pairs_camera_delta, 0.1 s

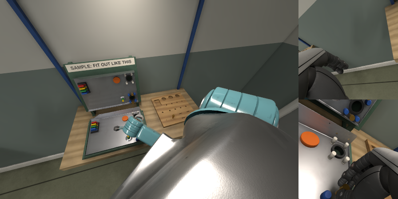R -68 175 631, -4 70 71, 20 -69 69, 6, tips 15 35 124, 24 54 125, 6 58 125. L -447 333 204, 0 69 72, 76 46 -45, 96, tips 15 12 123, 21 -106 124, 4 -106 125. Base. Head -50 46. Camera 633, 0 -69 -72

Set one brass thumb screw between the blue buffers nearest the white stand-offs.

R: position x=-1 y=+1 z=-1 rotation rx=-0.8 ry=+15.3 rz=+15.2 grip=-6 thumb thumb_x=+2 thumb_y=+16 thumb_z=-5 index index_x=-2 index_y=-8 index_z=-3 middle middle_x=-1 middle_y=-10 middle_z=-5 | L: position x=+0 y=+0 z=+0 | base forward=+0 left=+0 turn_left=+0.0
